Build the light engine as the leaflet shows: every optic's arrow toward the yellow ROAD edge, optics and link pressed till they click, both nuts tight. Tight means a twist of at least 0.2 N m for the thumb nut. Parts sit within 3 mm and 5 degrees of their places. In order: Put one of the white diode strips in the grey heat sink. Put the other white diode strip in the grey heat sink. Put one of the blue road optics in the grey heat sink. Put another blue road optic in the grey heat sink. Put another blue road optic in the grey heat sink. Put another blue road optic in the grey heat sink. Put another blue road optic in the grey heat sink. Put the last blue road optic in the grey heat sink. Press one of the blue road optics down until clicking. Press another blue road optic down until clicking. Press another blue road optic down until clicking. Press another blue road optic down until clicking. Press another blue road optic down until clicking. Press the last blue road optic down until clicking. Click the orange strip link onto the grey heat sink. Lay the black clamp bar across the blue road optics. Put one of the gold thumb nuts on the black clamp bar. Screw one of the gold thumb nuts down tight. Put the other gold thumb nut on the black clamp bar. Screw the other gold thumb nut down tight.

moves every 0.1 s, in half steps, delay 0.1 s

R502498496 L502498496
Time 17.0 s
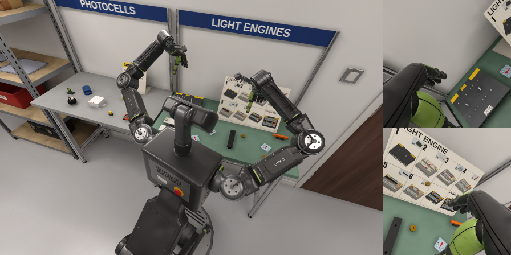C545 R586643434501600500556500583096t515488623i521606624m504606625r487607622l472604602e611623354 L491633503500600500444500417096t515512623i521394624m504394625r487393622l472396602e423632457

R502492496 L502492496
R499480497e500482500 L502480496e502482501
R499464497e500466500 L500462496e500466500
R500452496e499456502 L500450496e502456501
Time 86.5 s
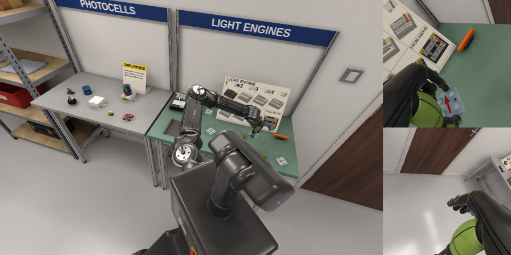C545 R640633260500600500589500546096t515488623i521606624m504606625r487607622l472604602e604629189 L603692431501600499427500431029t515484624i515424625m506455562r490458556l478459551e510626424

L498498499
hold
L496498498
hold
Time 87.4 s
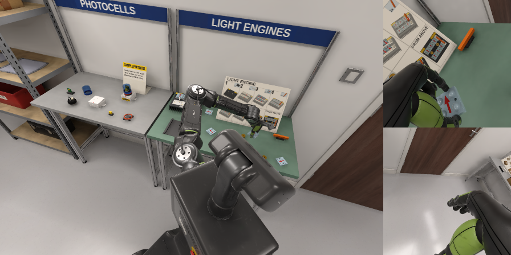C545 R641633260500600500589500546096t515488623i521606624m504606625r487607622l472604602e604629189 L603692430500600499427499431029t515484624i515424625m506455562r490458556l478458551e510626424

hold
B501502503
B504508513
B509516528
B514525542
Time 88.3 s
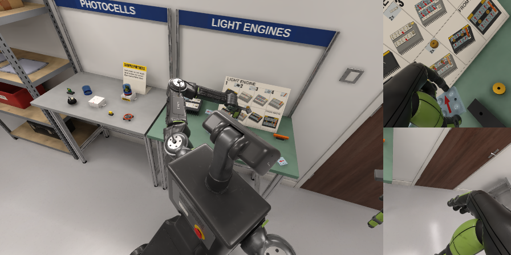C545 R644634310500600500576500564096t515488623i521606624m504606625r487607622l472604602e624629233 L569692468500600499444499417029t515484624i515424625m506455562r490458556l478458551e479626441

B522544572
B520541568
B518537562
B516532553
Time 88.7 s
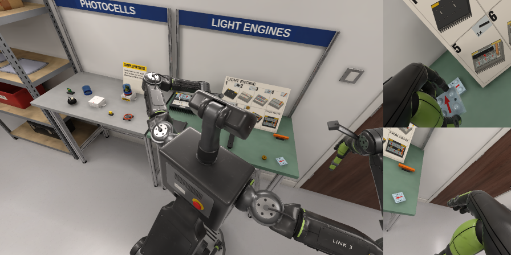C545 R636633356500600500562500579096t515488623i521606624m504606625r487607622l472604602e633630275 L531692495500600499463499407029t515484624i515424625m506455562r490458556l478458551e449626449

B514525542
B509517528
B504508514
hold
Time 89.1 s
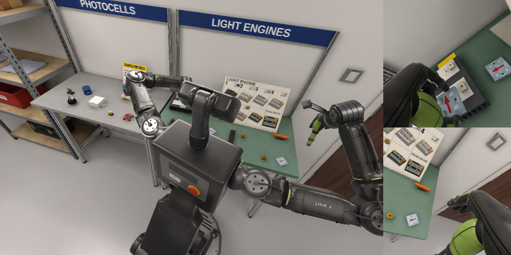C545 R629633376500600500554500584096t515488623i521606624m504606625r487607622l472604602e634630294 L511693504501600499471499404029t515484624i515424625m506455562r490458556l478458551e434626451

hold
hold
hold
hold
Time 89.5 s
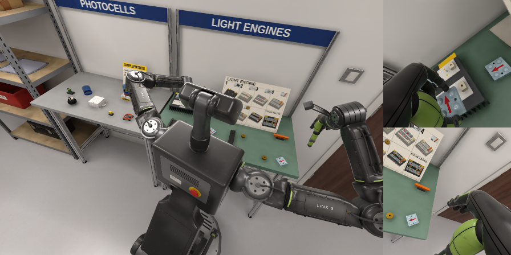C545 R631633374500600500554500584096t515488623i521606624m504606625r487607622l472604602e634630294 L513691503500600499471500404029t515484624i515424625m506455562r490458556l478458551e435626451

hold
hold
hold
hold
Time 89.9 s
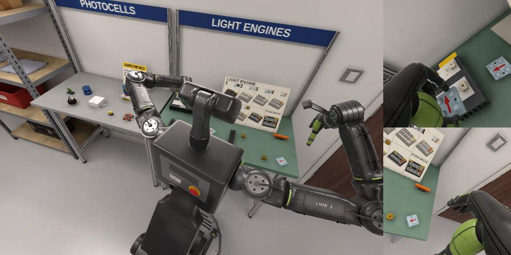C545 R630633375500600500554500584096t515488623i521606624m504606625r487607622l472604602e634629295 L512692503500600499471499404029t515484624i515424625m506455562r490458556l478458551e435626451

L503498519
L507502544500498500500
L511504566
L514504580500498500500
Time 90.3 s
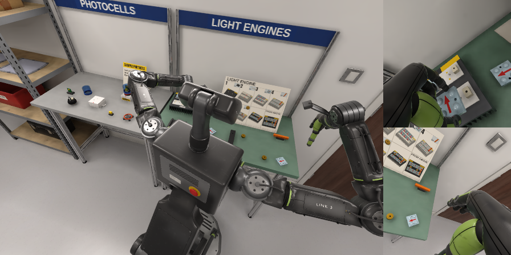C545 R630633374500600500554500584096t515488623i521606624m504606625r487607622l472604602e634629295 L514692510500600499472499404029t515484624i515424625m506455562r490458556l478458551e438626452

L514504584499496502500
L513504582e566510519
L510508563500498500500e555514515
L505512544503498499500e539514510
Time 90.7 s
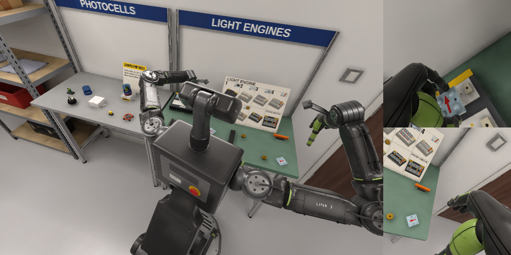C545 R630634375500600500554500584096t515488623i521606624m504606625r487607622l472604602e634630295 L517694529499600497474497403029t515484624i515424625m506455562r490458556l478458551e453629458

L501508522503498499500
hold
hold
hold
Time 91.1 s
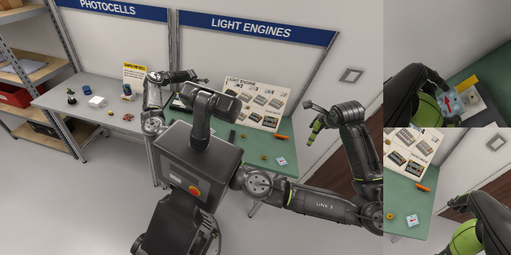C545 R630633375500600500554500584096t515488623i521606624m504606625r487607622l472604602e634629294 L518696532500600498475498403029t515484624i515424625m506455562r490458556l478458551e456630458

L498504499501498503500
L496512500
L496522498501500503500
L496528498
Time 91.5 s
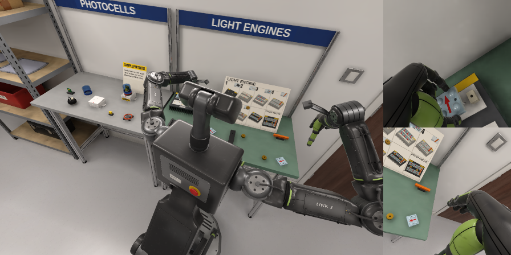C545 R630633374500600500554500584096t515488623i521606624m504606625r487607622l472604602e634629294 L517698532498600499476498403029t515484624i515424625m506455562r490458556l478458551e456630458

L499522497
L498514499
L498510499
L499510497
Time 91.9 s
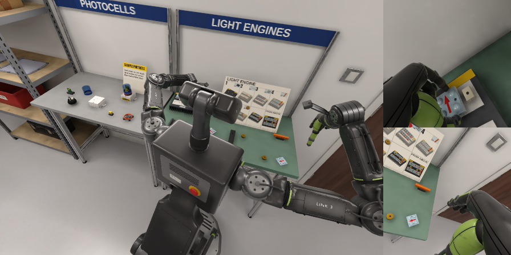C545 R630633375500600500554500584096t515488623i521606624m504606625r487607622l472604602e634629294 L517703532498600499475498403029t515484624i515424625m506455562r490458556l478458551e457633459

L498508499
L498502499
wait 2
Lt501491499i500508499
Lt500497500i500503500
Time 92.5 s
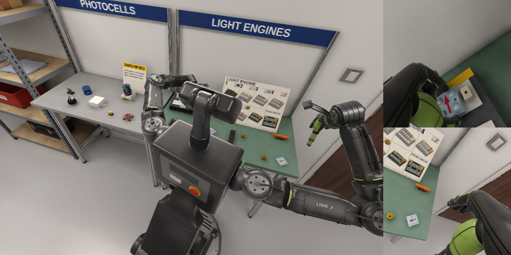C545 R630633374500600500554500584096t515488623i521606624m504606625r487607622l472604602e634629294 L517704532498600499475498403029t515484624i515424625m506455562r490458556l478458551e457634459

Lt500501500i500499500
Lt500503500i501497500
Lt500504500i500496500
Li500497500
Lm500501503r500501502l500501502
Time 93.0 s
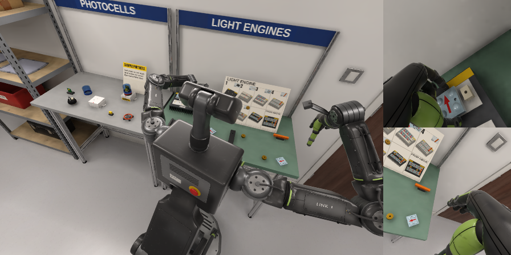C545 R630633375500600500554500584096t515488623i521606624m504606625r487607622l472604602e634629294 L517704532498600499475498403035t515487624i515420625m506455562r490458556l478458551e457634459

Li500499500m500501506r501503503l500501504
L499494497t500503500i500496500m500500507r500502506l500501503
L499480497m500500506r500501504l501502503
L502464496m500500506r500500503l501502503
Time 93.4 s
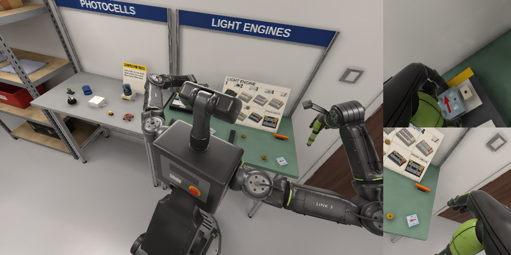C545 R630633375500600500554500584096t515488623i521606624m504606625r487607622l472604602e634629294 L517704532498600499475498403037t515489624i515418625m506456568r490460559l478460554e457634459

L516450483i500498500r500500502l501501503
L536446466501504498500r500500502e504466495
L563466444501506498500m500500501r500500502l500500502
L581496428501506498500r500500502
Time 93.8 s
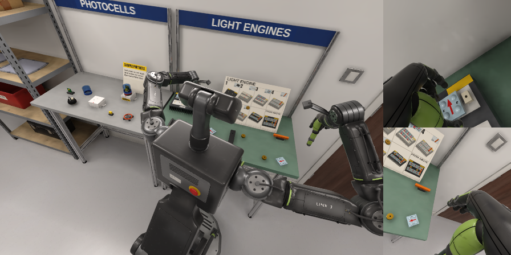C545 R630633375500600500554500584096t515488623i521606624m504606625r487607622l472604602e634630295 L523694527499600500474499403041t515491624i515415625m506456573r490460564l479461558e457627458

L584528425501508498500r500500502l500500502
L575552432500506500500e546510504
L558554445500504500500e544512504
L542540457501504498500e533514503
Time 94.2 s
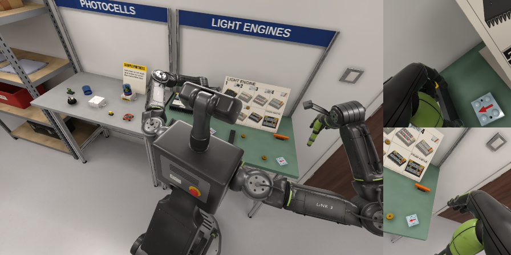C545 R630633374500600500554500584096t515488623i521606624m504606625r487607622l472604602e634630295 L539700514499600500470500405041t515492624i515415625m506456574r490460566l478461560e464628459

L521520476
hold
hold
L497498501
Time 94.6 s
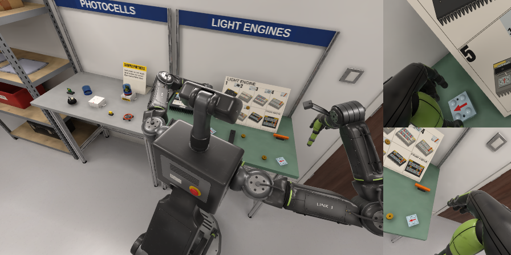C545 R631634374500600500554500584096t515488623i521606624m504606625r487607622l472604602e634629294 L545706508500600501468500405041t515492624i515415625m506456574r490460566l478461560e468630459

L498502499
L497516497501502498500
L495530496
L494538498
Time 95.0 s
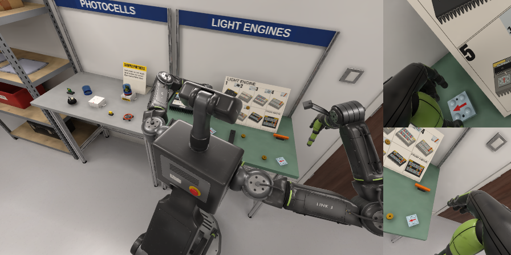C545 R631634374500600500554500584096t515488623i521606624m504606625r487607622l472604602e634629294 L545708508500600501467501406041t515492624i515415625m506456574r490460566l478461560e468632459

L496536498
L498530499
L498522499
hold
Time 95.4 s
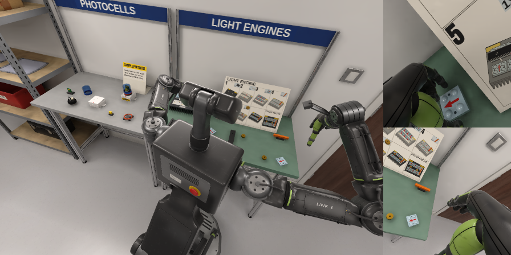C545 R630634374500600500554500584096t515488623i521606624m504606625r487607622l472604602e634629294 L544715508501600501467501406041t515492624i515415625m506456574r490460566l478461560e469635460

hold
hold
L498502499
hold
L498500499499502502500
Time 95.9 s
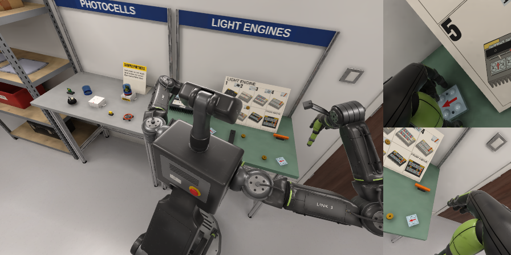C545 R630633374500600500554500584096t515488623i521606624m504606625r487607622l472604602e634629294 L545716508501600501467501406041t515492624i515415625m506456574r490460566l478461560e470636460

L498500499497502501500t500495500i500505500
hold
Li500505500
Lt500497500i500505500
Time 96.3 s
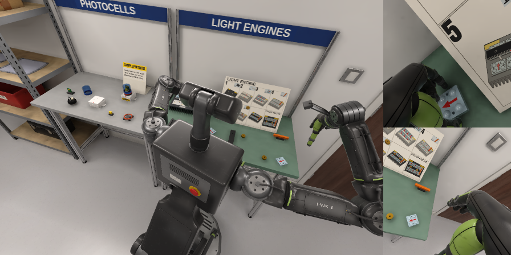C545 R631634374500600500554500584096t515488623i521606624m504606625r487607622l472604602e634629294 L545716508500600500466500406036t515488624i515417625m506456574r490460566l478461560e470636460

Lt500497500i500505500
Lt500497500i500505500
Lt500497500i500505500
Lt500496500i500505500
